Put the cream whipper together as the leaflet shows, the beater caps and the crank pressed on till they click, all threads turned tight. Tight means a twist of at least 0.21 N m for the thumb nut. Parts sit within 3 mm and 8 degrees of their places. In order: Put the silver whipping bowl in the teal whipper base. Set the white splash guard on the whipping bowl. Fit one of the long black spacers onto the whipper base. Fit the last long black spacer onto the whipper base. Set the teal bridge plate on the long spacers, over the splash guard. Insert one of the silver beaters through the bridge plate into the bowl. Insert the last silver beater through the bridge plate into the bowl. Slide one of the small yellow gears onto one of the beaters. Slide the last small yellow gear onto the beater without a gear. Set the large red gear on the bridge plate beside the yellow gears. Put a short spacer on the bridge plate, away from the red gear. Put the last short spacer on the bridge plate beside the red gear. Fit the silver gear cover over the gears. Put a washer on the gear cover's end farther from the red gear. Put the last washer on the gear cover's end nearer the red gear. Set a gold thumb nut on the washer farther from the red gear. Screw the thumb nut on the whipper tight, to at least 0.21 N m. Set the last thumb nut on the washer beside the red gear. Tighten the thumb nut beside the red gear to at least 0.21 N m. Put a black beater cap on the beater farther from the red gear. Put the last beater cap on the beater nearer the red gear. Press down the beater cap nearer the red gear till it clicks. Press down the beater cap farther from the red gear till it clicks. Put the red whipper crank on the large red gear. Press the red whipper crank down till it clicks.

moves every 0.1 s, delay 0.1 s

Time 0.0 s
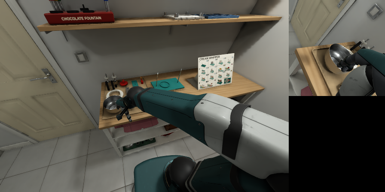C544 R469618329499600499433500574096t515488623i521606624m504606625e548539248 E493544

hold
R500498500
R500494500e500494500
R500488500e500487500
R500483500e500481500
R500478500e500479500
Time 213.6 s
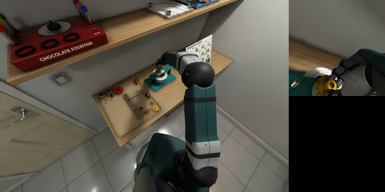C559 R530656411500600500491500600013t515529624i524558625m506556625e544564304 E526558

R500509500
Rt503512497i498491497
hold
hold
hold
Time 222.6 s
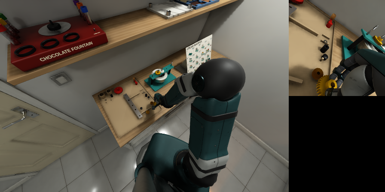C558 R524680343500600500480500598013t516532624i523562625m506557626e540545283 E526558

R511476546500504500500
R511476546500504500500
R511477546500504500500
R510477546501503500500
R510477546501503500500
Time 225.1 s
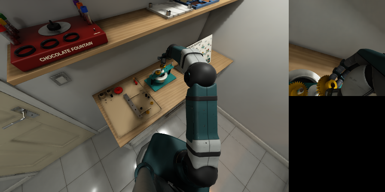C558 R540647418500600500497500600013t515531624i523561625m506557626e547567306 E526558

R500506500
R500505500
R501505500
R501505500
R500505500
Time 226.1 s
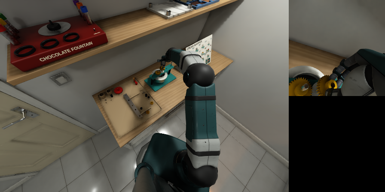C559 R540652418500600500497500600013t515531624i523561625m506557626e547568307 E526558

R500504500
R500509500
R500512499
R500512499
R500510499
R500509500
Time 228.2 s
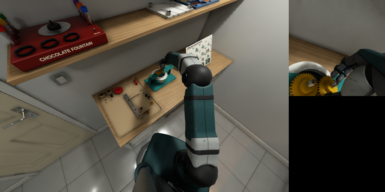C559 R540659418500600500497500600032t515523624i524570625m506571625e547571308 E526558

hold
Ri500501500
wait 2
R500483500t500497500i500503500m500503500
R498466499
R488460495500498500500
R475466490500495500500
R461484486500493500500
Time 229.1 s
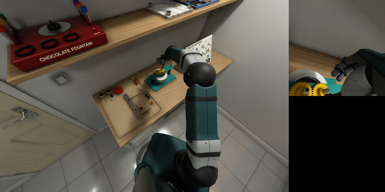C558 R536646417500600500495500600038t515520624i524573625m506573625e546566305 E526558

R452502483499492500500
R448511482499492500500
R448513482500491500500
R448514481500491500500
R448514481500492500500
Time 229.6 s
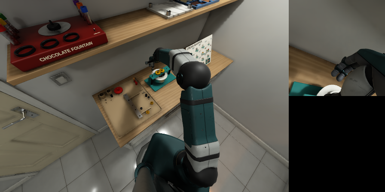C559 R511648407501600500479500598038t515520624i524573625m506574625e538562300 E526558

R447514481500492501500
R446514480500491500500
R446514480500491500500
R447513480500491500500
R448513481500491500500
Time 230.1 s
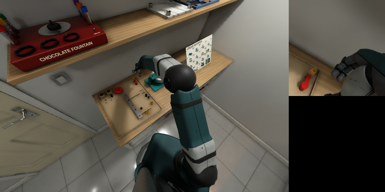C559 R483656397500600500464500593038t515520624i524573625m506574625e527563299 E526558

R448513481500491500500
R447514480500491500500
R447513481500492501500
R448513481500492501500
R450513481500492500500
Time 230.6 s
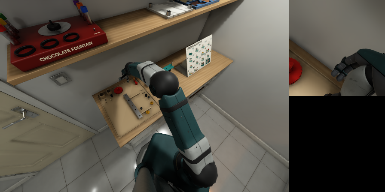C559 R456663388500600500449500586038t515520624i524573625m506574625e515569298 E526558

R454513482500493500500
R461513485500494501500
R473517490500496501500
R484520493500497500500
R492513497
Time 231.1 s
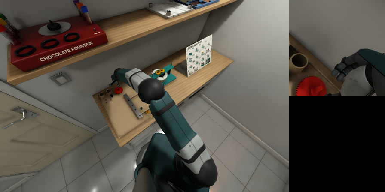C558 R437671381500600499440501580038t515520624i524573625m506574625e505577297 E526558

hold
R500500499
hold
R500502500
R500511500
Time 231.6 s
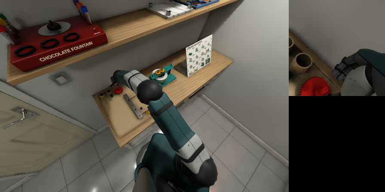C559 R435674380500600499439501579038t515520624i524573625m506574625e503580297 E526558

R501521500
R501525500501500501500
R501524500
R501520500
R501515501
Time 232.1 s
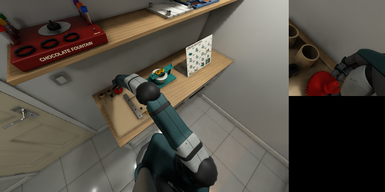C559 R435685380500600500439500579038t515520624i524573625m506574625e502585299 E526558

R500508501
hold
R501501499
R500501499t501500500
Rt501506500i500496500m500495500
hold
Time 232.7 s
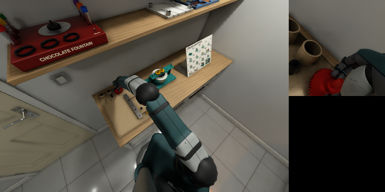C559 R435687380500600500439500579038t515520624i524573625m506574625e501587300 E526558

Rm500495500
Rt500505500i500496500m500495500
Rt500504500i500496500m500495500
Rt500505500m500495500
Rt500505500i500496500m500501500
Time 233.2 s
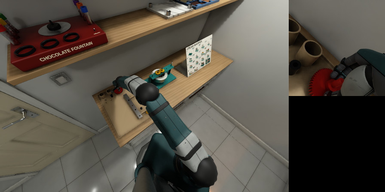C558 R435687380500600500439500579025t515526625i524567625m506566625e501587300 E526558

Rt500505500i500496500
Rt500506500i500496500
Rt500501499i500496500
Rt501507498i500499499m500497499
Rt502515495i499495498m500493497
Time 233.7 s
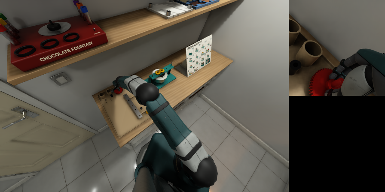C558 R435687380500600500439500579021t515529625i524563626m506567625e501587300 E526558

Rt502524492i498491497m500489496
Rt503524492i498489497
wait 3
Ri498489496
hold
hold
R500489501
R502478502500501500500
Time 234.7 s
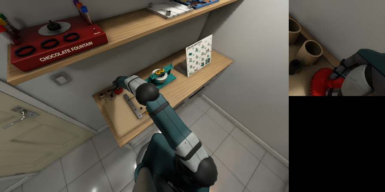C558 R435687380500600500439500579016t515532624i523563625m507563624e501587300 E526558

R511469509500503500500
R522468517500504500500
R532469524500506500500
R537472527500507500500
R539472529500507500500
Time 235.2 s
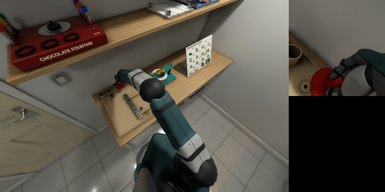C559 R444673386500600500444500583016t515532624i524563625m507563624e507579300 E526558

R537473528500507500500
R537474528500507500500
R539474528500507500500
R542474528500507500500
R543476527500507500500
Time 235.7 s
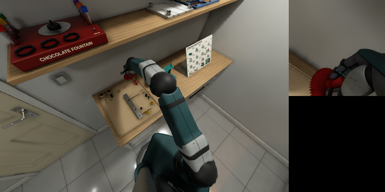C559 R463659401500600500456500590016t515532624i524563625m507563624e517575303 E526558

R543478526500507500500
R545479524500507500500
R547481522500508500500
R549483521500508500500
R550486519500508500500
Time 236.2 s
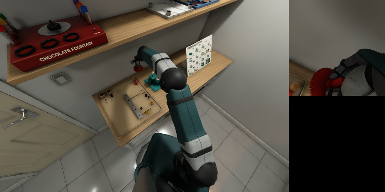C559 R486648414500600500469500595016t515532624i524563625m507563624e526574306 E526558

R550489516500507500500
R552491513500508500500
R554493511500508500500
R554496509500508500500
R554498507500508500500
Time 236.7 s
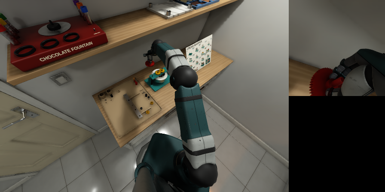C559 R513642422500600500483500599016t515532624i524563625m507563624e537574309 E526558

R555499506500508500500
R555500506500508500500
R551505506500507500500
R546510505500506499500
R535517503500505500500
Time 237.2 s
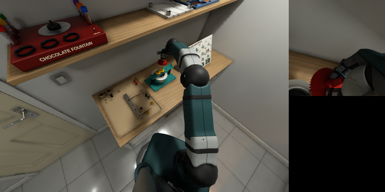C559 R541643426500600500498500600016t515532624i524563625m507563624e548574310 E526558

R524523502501503500500
R513524501
R507520500500501500500
R503512500
R502504500
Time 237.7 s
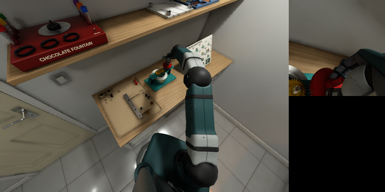C559 R552653427500600500503500600016t515532624i524563625m507563624e552578313 E526558

hold
hold
hold
R499501499
R499502498
R500503498t503521493m499492497
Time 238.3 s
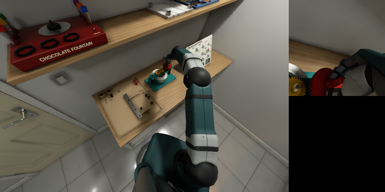C559 R553655427500600500504500600016t515532624i524563625m507563624e552579313 E526558

R500504499
R500505500
R500505500
R500505500
R500505500
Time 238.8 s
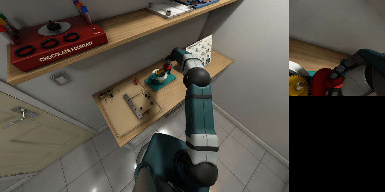C559 R552657427500600500504500600016t515532624i523563625m506563624e552579313 E526558

R500505500
R500504500
R500502500
hold
R501500499500501500500
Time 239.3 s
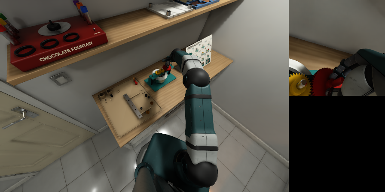C559 R552659427500600500504500600016t515532624i523563625m506563624e552580313 E526558

hold
R500499500
R500499500500500500500t502515495i499491497m500494498
Rt501505498i500497499m500498499
R501500500t500499500i500501500m500501500
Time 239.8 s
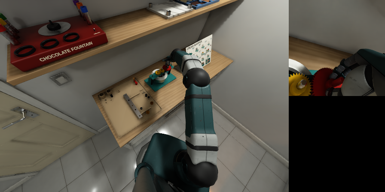C559 R552659427499600500504500600016t515532624i524563625m506563624e552580313 E526558

Rt500497500i500503500m500503500
R500500500t500496500i499505500m500505500
Rt500491500i500508500m500509500
Ri500505500m500506501
Rt500495500m500503501
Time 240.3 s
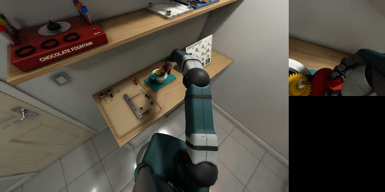C559 R553660427499600500504500600027t515527624i523569625m506569624e553581314 E526558

Rt500499500
hold
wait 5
R500484500i500499500m500499500
R500468498
R496463488500499500500
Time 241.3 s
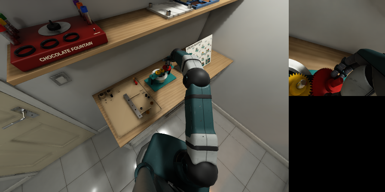C559 R553657427499600500504500600034t515522624i524571625m506571625e552580313 E526558

R490469477500498500500
R483480466500497500500
R479493458500497500500
R478499453500496500500
R478501452499496500500
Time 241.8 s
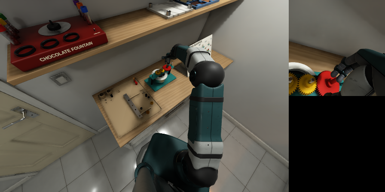C559 R546644413500600501501499600033t515522624i524571625m506571625e550561301 E526558

R476502453499496500500
R473504454499495500500
R471507456499494500500
R469511459499493500500
R466516463499493500500
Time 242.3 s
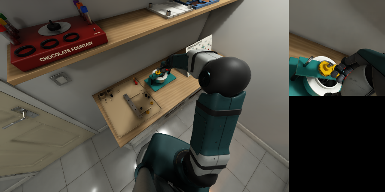C558 R533646389500600501492499600033t515522624i524571625m506571625e546547285 E526558

R464521467499492500500
R462525473499492500500
R461529478499492500500
R463533482499492500500
R467535485500493500500
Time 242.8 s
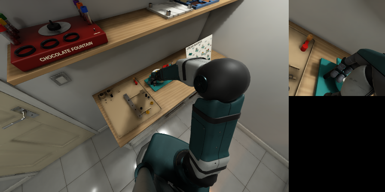C558 R515658372500600500477500597033t515522624i524571625m506571625e539545282 E526558

R474535489500495500500
R482534492500496500500
R489531495
R494526497
R498515498
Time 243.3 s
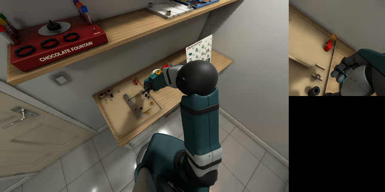C559 R503676367500600500469500595033t515522624i524571625m506571625e532553290 E526558

hold
R500499500500500500500
R500499500
R499501500
R499509500
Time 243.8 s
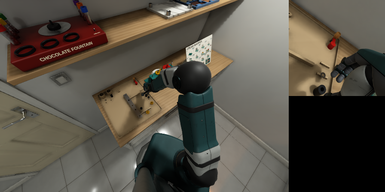C559 R503680367500600500468500595033t515522624i524571625m506571625e531555292 E526558

R498517501
R498521501
R500519500
R501516499
R501512499
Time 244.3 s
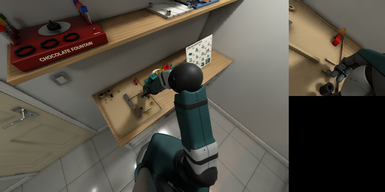C559 R502688367500600500468500595033t515522624i524571625m506571625e530560297 E526558

R500507500
hold
hold
hold
Rt500505500i500496500m501495500
hold
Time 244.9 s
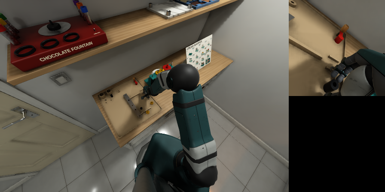C559 R502691367500600500468500595033t515522624i524571625m506571625e529562299 E526558

Rt500505500i500496500m500495500
Rt500504500i500496500m500495500
Rt500504500i500496500m500495500
Rt500504500i500496500m500495500
Rt500504500i500496500m500495500
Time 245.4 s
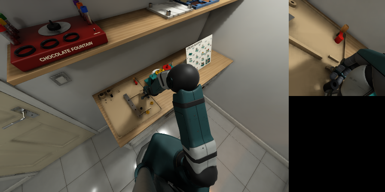C559 R502691367500600500468500595020t515529624i524564625m507563625e529562299 E526558

Rt500504500i500496500m500495500
Rt500499500i500495500m500495500
Rt500505499i500498500m500498499
Rt501514496i499495498m499495497
Rt502524492i498493497m499492495
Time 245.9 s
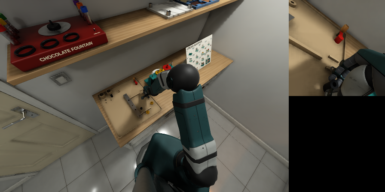C559 R502691367500600500468500595014t515530625i524560626m507557626e529562299 E526558

Rt503524491i498490496m499490495
Rt503524491i498489496m500489495
Rt502523491
hold
hold
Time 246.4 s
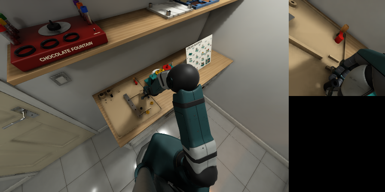C559 R502691367500600500468500595010t515534624i524560625m507558625e529562299 E526558

R499489501
R500477502
R501465504
R503459507500501500500
R506456513500502500500
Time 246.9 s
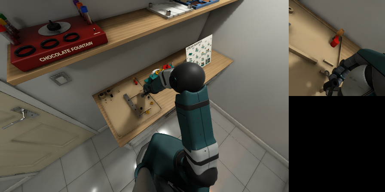C559 R502683367500600500468500595010t515534624i524560625m507558625e531557294 E526558

R508456519500503500500
R511458525500504500500
R514461530500504500500
R516465533500504500500
R516467535500504500500
